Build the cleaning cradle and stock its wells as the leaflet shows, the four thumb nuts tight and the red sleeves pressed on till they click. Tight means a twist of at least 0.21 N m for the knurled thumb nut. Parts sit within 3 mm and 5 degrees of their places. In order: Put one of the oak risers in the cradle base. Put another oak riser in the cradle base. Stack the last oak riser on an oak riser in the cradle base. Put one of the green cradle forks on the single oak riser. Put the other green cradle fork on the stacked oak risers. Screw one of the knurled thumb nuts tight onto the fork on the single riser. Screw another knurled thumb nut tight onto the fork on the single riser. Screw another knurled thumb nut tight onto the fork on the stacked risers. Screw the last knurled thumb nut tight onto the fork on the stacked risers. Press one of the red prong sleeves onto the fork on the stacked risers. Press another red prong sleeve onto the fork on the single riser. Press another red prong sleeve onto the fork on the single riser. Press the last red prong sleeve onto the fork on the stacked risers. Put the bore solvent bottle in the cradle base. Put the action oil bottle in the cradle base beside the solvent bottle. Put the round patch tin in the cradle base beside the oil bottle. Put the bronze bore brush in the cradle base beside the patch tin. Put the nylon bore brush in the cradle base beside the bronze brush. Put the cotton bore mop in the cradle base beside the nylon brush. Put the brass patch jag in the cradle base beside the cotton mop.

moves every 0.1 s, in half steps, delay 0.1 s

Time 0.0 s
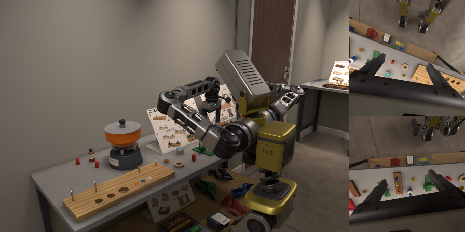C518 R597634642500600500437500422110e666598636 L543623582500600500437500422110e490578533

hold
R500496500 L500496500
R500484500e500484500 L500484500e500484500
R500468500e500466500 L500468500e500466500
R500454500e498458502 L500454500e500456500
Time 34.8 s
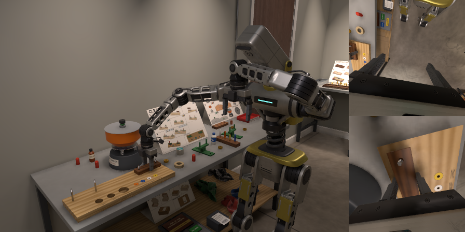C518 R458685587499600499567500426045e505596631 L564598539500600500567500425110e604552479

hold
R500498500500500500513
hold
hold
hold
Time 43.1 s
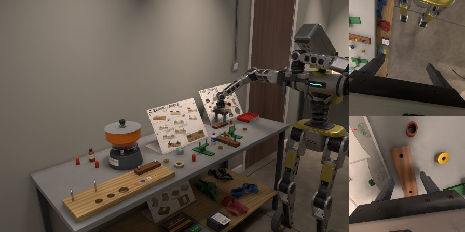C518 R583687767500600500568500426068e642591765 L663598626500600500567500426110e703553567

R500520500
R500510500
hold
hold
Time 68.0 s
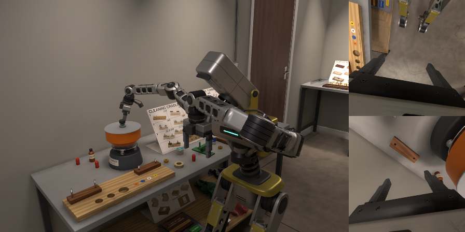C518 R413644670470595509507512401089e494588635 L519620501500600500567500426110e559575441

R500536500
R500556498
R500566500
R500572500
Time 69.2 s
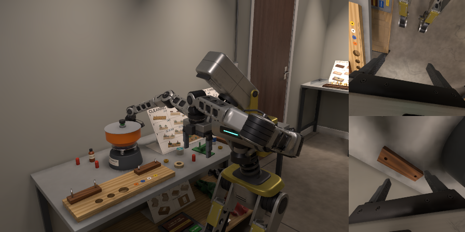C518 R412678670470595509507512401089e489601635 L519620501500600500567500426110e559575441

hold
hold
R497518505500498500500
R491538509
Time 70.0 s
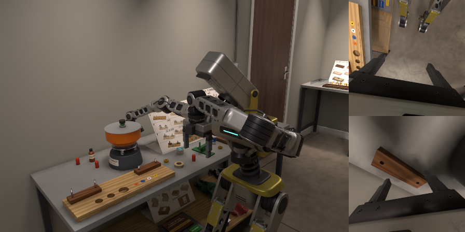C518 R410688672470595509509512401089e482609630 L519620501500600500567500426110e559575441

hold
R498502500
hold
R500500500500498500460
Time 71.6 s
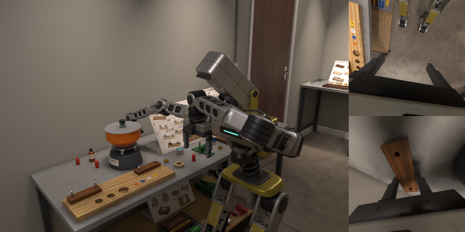C518 R409689672470595509509512401046e481610629 L519620501500600500567500426110e559575441

R500436500
R500414500
R500402500
R500402500
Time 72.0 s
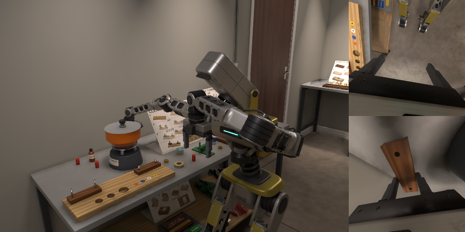C518 R409674672470595509509512401046e488602634 L519620501500600500567500426110e559575441

R500412500
R500422500
R500436500
R500450500
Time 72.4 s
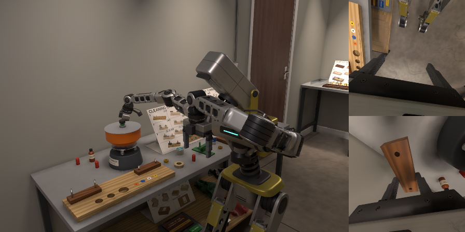C518 R409657672470595509509512401046e490598635 L519620501500600500567500426110e559575441

R500466500
R500478500
hold
R500496500
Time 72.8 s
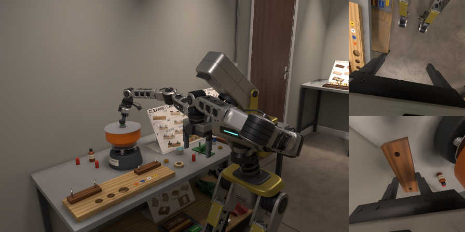C518 R409649672470595509509512401046e491595635 L519620501500600500567500426110e559575441

hold
R500500500
R500500500
R500492500e497486496 L500490500e498494500
R500476500e498470498 L500476500e498478500
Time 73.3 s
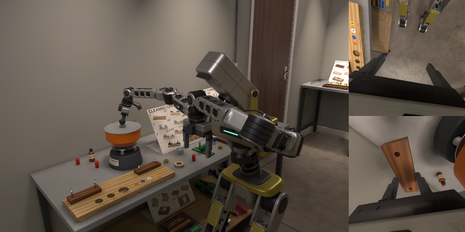C518 R409649672470595509509512401046e491595635 L519620501500600500567500426110e559575441

R500460500e500460500 L500462500e500462500
R500450500e500456500 L500452500e500454502
R500450500e500456498 L500450500e500454502
R500454500e500458500 L500454500e500458500
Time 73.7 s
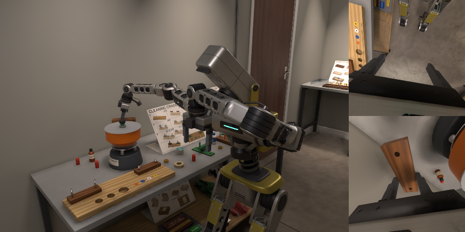C518 R409641672470595509509512401046e490587634 L519612501500600500567500426110e559568441

R500456500e500458500 L500456500e500458500
R500456500e500458500 L500458500e500458500
R500458500e500458500 L500460500e500458500
R500466500e500460500 L500468500e500462498
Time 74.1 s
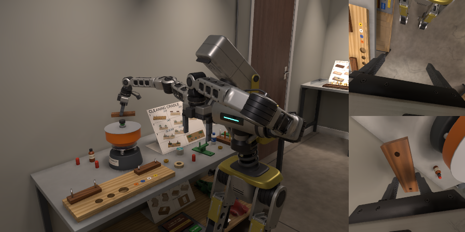C518 R409631672470595509509512401046e490578634 L519602501500600500567500426110e559558442

R500482500e500470500 L500482500e500474498
Re500488500
R500500498
hold
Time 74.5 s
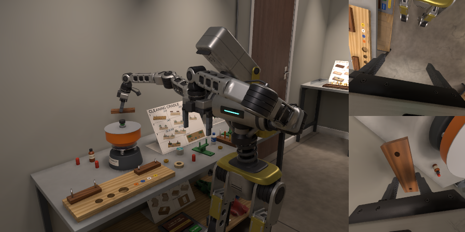C518 R409626672470595509509512401046e490572634 L519598501500600500567500426110e559552441

hold
hold
B505500500
B517500500
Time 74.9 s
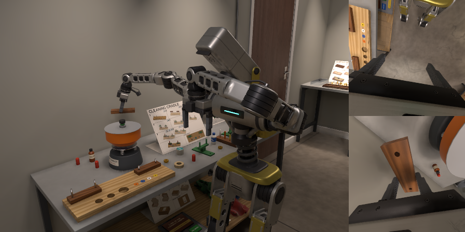C518 R409626672470595509509512401046e490572634 L519598501500600500567500426110e559553441

B532500500
B545500500
B554500499
B556500499
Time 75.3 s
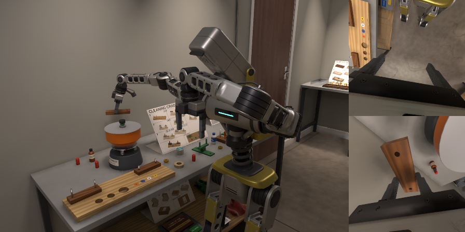C518 R400626664469595509509512401046e481572626 L510598493500600500567500426110e550552433

B553500500
B544500500
B532500500
L505498503 B516500500
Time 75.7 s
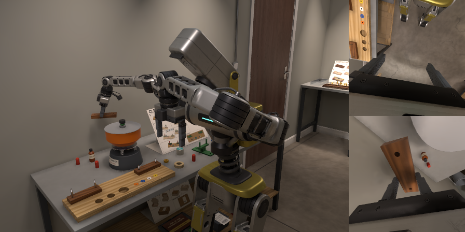C518 R383626648470595509509512401046e464572611 L492598477500600500567500426110e533553418

hold
hold
hold
hold
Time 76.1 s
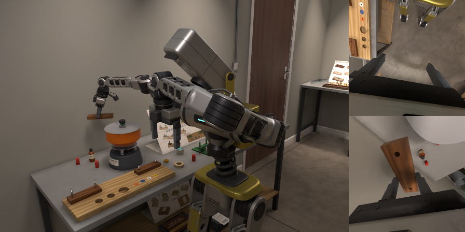C518 R381626646470595509509512401046e461572608 L490598475500600500567500426110e530552415

hold
hold
hold
hold
Re503512504
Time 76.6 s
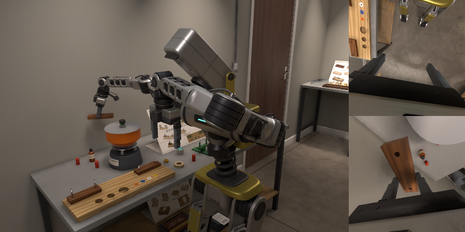C518 R380626646470595509509512401046e461572608 L490598475500600500567500426110e530552415

Re503524508
hold
Re501518504
Re501524504
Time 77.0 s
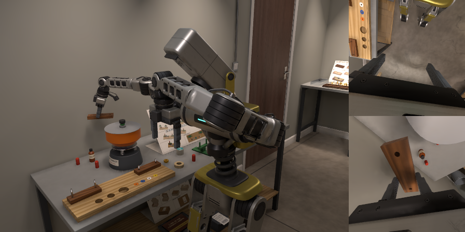C518 R380626646469595509509512401046e462575609 L490598475500600500567500426110e530552415

hold
Re500518502
Re498524502
hold
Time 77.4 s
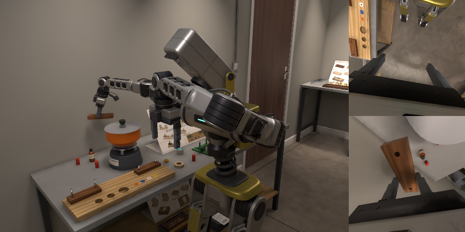C518 R380626646469595509509512401046e462581610 L490598475500600500567500426110e530552415

Re498516500
hold
hold
hold
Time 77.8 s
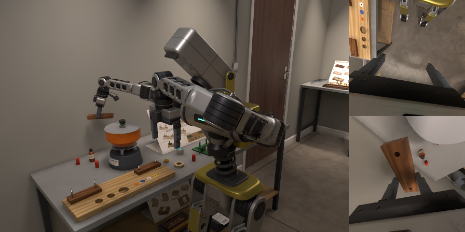C518 R380626646469595509509512401046e462583610 L490598475500600500567500426110e530552415

hold
R501500480500498500500
R502500457500494500500
R504498431500490500500
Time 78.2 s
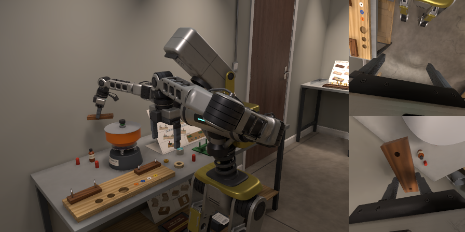C518 R380626643469595509510512401046e463583611 L490598475500600500567500426110e530552415

R506498410500486498500
R506500398498486498500
R507500394498486498500
R507500392500484498500
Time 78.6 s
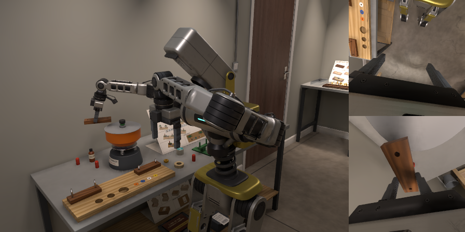C518 R382626623469595506520512403046e470583614 L490598474500600500567500426110e530552415

R505500392500484498500e500508500
R505498392498484498500e494508497
R505498392498484498500
R505500392500484500500
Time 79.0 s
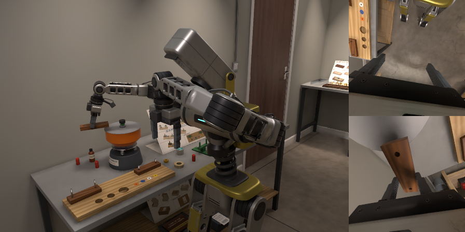C518 R384626597470595501533512406046e469583614 L490598475500600500567500426110e530552415

R505502392500484500500
R505504392498484500500
R505508392498484500500
R505510392500484500500
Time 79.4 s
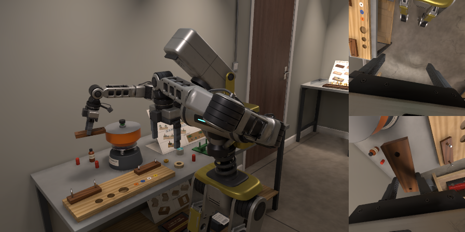C518 R385627576469595498542512410046e465583612 L490598475500600500567500426110e530552415

R505514394500486500500
R506520396498486500500
R506526396498484500500
R504536400500484500500
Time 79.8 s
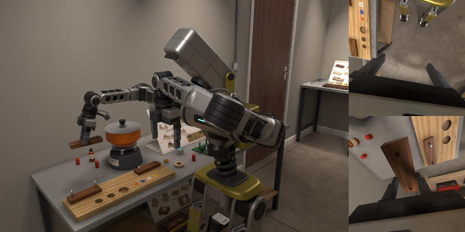C518 R386631553470595494552511415046e456584607 L490598475500600500567500426110e530552415

R505544404500486500500
R504554413500488502500
R505564421498490502500
R504572439498492500500
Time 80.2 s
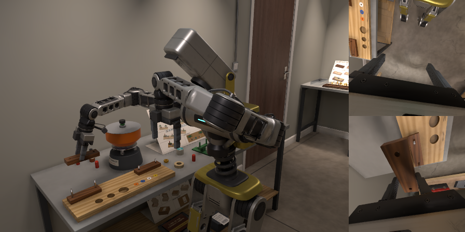C518 R387642533470595492560512421046e446586598 L490598474500600500567500426110e530552415

R502572459500494500500
R501564478500496500500
R500552488
R501536496
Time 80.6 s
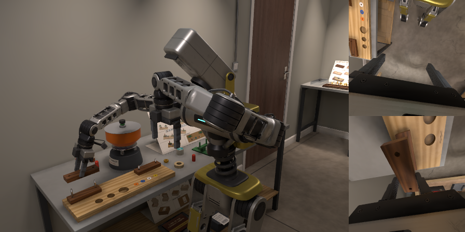C518 R388657524470595490563512424046e441590591 L490598474500600500567500426110e530552415

R500522498
R500510500
hold
hold
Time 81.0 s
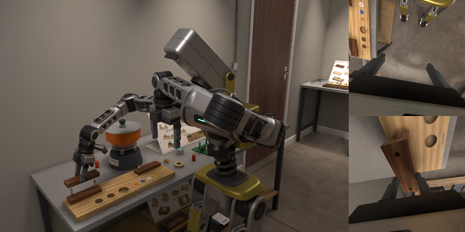C518 R388661524470595490563512424046e440592590 L490598474500600500567500426110e530552415

R500500500
R500502500
R502512500500498500500
R502522500
R502522500
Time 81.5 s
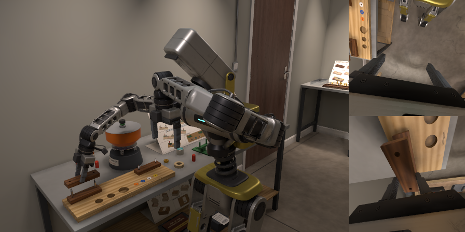C518 R388662524470595490564512424046e440592590 L490598474500600500567500426110e530552415

R502518500e498496498
R500514502
R498508500
R500506500
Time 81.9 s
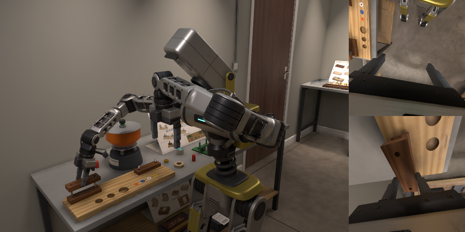C518 R388666524470595489564512424046e440592589 L490598474500600500567500426110e530552415

hold
R502500500
hold
hold
R502500502496500501500
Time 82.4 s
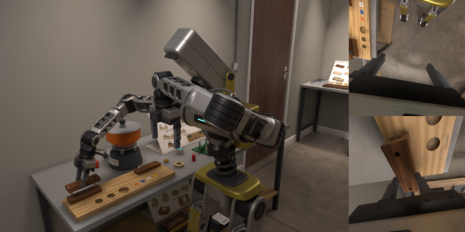C518 R388667524470595490564512424046e440592589 L490598474500600500567500426110e530552415

R501502504492500501500
R501504504492500499500
R501506504494500499500
R503508504
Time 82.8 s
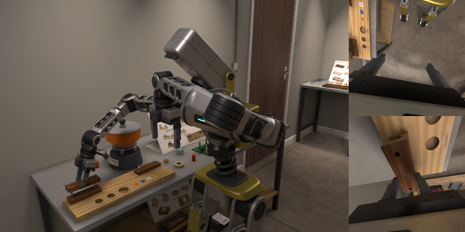C518 R388668524470594484564508424046e441592590 L490598474500600500567500426110e530552415

R503510504
R501510504504500497500
R500510502
R502508502506500499500
